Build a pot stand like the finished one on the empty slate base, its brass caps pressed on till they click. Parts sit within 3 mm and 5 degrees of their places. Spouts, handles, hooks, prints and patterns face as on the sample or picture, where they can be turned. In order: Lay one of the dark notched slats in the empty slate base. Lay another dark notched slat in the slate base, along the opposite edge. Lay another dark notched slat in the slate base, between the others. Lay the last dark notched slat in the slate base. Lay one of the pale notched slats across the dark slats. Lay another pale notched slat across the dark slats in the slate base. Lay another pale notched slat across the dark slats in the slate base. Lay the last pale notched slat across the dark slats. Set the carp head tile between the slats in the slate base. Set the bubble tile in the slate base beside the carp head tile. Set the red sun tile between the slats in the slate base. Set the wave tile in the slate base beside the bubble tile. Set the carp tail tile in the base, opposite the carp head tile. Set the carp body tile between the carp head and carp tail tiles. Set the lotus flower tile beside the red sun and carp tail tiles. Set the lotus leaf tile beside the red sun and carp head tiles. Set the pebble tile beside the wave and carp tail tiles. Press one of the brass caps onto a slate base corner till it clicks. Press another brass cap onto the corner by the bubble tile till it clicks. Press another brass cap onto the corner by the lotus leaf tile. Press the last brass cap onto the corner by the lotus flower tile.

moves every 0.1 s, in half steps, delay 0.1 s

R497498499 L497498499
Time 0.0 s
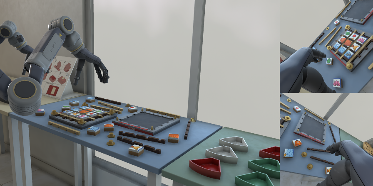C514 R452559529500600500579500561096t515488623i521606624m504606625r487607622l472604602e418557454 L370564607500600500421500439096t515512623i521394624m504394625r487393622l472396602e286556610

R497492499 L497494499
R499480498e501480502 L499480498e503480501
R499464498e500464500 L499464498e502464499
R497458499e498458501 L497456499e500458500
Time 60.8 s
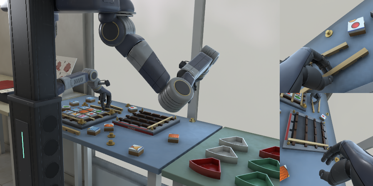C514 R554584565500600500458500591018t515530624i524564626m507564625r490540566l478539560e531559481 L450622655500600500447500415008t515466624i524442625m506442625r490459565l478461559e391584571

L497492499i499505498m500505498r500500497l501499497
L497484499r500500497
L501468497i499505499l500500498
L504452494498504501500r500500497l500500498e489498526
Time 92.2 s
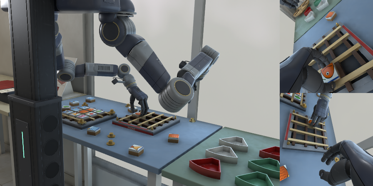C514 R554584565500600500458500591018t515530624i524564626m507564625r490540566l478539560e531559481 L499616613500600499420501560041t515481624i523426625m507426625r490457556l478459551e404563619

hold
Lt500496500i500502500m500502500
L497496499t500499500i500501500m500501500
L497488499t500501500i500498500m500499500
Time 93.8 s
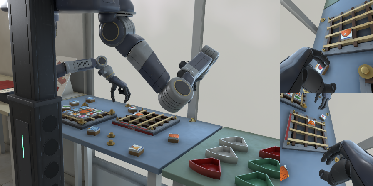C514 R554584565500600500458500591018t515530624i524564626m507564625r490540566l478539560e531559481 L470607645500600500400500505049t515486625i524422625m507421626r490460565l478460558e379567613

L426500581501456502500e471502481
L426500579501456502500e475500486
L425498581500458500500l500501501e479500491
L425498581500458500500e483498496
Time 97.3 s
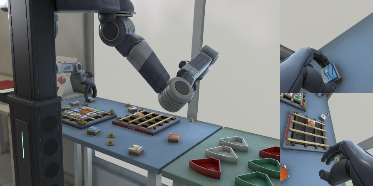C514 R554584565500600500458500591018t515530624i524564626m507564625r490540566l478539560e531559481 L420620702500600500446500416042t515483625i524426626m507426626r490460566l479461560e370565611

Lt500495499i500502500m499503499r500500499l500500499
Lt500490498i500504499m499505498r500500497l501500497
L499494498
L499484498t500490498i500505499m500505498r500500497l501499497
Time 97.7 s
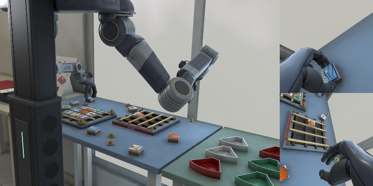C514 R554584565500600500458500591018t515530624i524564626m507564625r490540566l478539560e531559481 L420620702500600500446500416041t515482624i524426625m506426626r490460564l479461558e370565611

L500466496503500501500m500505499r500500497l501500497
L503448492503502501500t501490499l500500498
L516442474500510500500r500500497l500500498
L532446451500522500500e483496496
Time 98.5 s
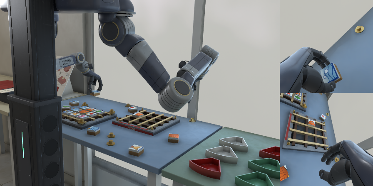C514 R554583565500600500458500591018t515530624i524564626m507564625r490540566l478539560e531559481 L434604682499600501423500437040t515482625i524426625m506426626r491460558l479460553e367567606

L566500405500544500500e505512485
L566500405497544499500e503506492
L562500407497544499500r500499499l500499499e509506496
L564500406499544498500e512508497
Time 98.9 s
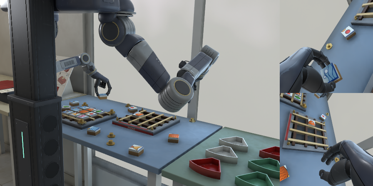C514 R554583565500600500458500591018t515530624i524564626m507564625r490540566l478539560e531559481 L447604664500600501407500462040t515482625i524426625m506426626r490459557l478459552e368569603

L564498406501542497500e515506500
L564498406500542496500r500498499e518506502
L564500406500544494500e521506505
L562502407502544493500e522504506
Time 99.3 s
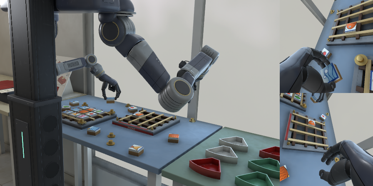C514 R554584565500600500458500591018t515530624i524564626m507564625r490540566l478539560e531559481 L463604640503600501400503500040t515482625i524426625m506426626r490457556l478458551e372571603

L562500407503544492500e523502510
L561498405503544492500e529502512
L561500405505542491500e534500517
L564502406505542491500e539498521
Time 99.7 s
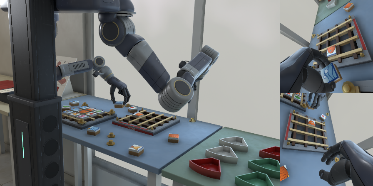C514 R554584565500600500458500591018t515530624i524564626m507564625r490540566l478539560e531559481 L476605622508600502405507529040t515482625i524426625m506426626r490457556l478458551e376571605

L559506414505540491500e544496524
L548514425504534494500
L534518446502524495500
L517522472502514495500
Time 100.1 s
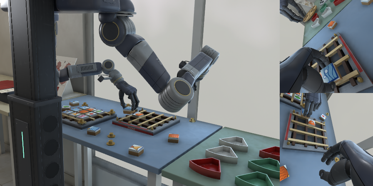C514 R554584565500600500458500591018t515530624i524564626m507564625r490540566l478539560e531559481 L489608603514599503418510557040t515482625i524426625m506426626r490457556l478458551e387571609

L505518490
hold
hold
hold
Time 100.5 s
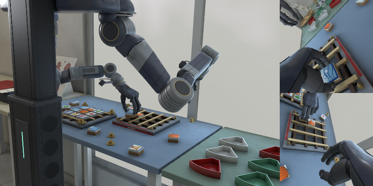C514 R554584565500600500458500591018t515530624i524564626m507564625r490540566l478539560e531559481 L490610601515599503420511559040t515482625i524426625m506426626r490457556l478458551e387572608

L497498499
hold
L497502499500502500500
L498504501
L498506501499502498500
L496506500
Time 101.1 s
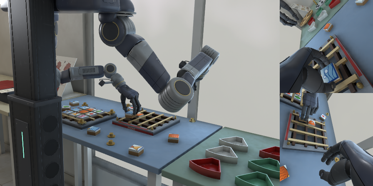C514 R554584565500600500458500591018t515530624i524564626m507564625r490540566l478539560e531559481 L490611601516599503420511559040t515482625i524426625m506426626r490457556l478458551e387572608

L490506497
L492506497500500504500
L497506499498500512500
L503508501498500516500
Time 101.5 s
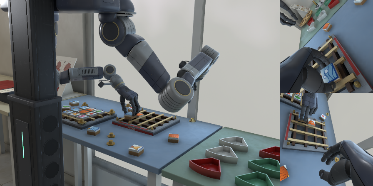C514 R554584565500600500458500591018t515530624i524564626m507564625r490540566l478539560e531559481 L489612601515599502420511560040t515482625i524426625m506426626r490457556l478458551e387572607

L505512502498500516500
L504512500497500514500
L502512499498500512500
L499508498
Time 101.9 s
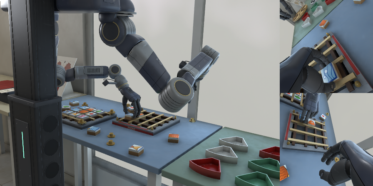C514 R554584565500600500458500591018t515530624i524564626m507564625r490540566l478539560e531559481 L490615602503600500420502559040t514482624i524426625m506426626r490457556l478458551e393569613

L499504496
L499502496500500500500i498505499m501506498
hold
hold
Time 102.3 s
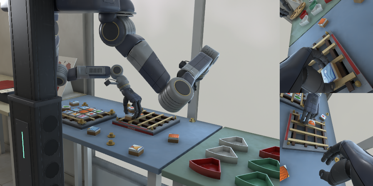C514 R554584565500600500458500591018t515530624i524564626m507564625r490540566l478539560e531559481 L491616602500600500420500559040t514482625i523427625m507427626r490457556l478458551e395568614

L497494499
L497486499
L498484501
L498484501
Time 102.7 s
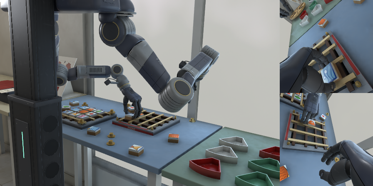C514 R554584565500600500458500591018t515530624i524564626m507564625r490540566l478539560e531559481 L491614601500600500420500560040t515482625i523427625m507427625r490457556l478458551e395568614

L498484501
L498486501
L497490499501500497500
L497494497502498495500
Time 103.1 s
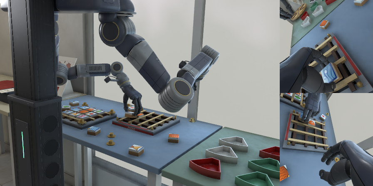C514 R554584565500600500458500591018t515530624i524564626m507564625r490540566l478539560e531559481 L491611602500600500420500560040t515482625i523427625m507427625r490457556l478458551e395567615

L494498496505498490500
L491496495507498484500
L491496495509498484500e470514478
L494494496509498484500
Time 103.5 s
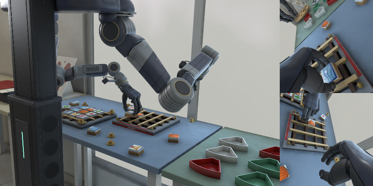C514 R554584565500600500458500591018t515530624i524564626m507564625r490540566l478539560e531559481 L490610601509599504419505558040t515482625i523427625m507427625r490457556l478458551e389571610

L497494497506498489500m499504499
L497496497503498492500
hold
hold
